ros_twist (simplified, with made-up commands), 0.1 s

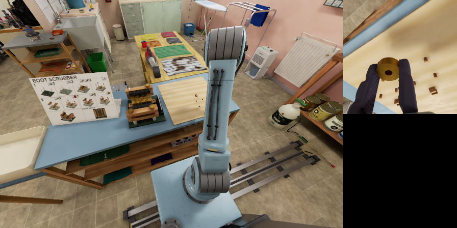R 443 -251 79, 0 0 -100, 35 94 0, 27. Base. Head -19 52. Camera 11 160 666, 59 -20 -78, -32 -95 0

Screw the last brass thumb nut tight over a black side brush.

twist: {linear: {x: 0.116, y: 0.200, z: 0.054}, angular: {x: 0.01, y: 0.00, z: 1.15}}
gripper: {position: 0.000}
cmd_vel: {linear: {x: 0.000, y: 0.000}, angular: {z: 0.00}}
head: {pan: 0.00, tilt: 0.00}
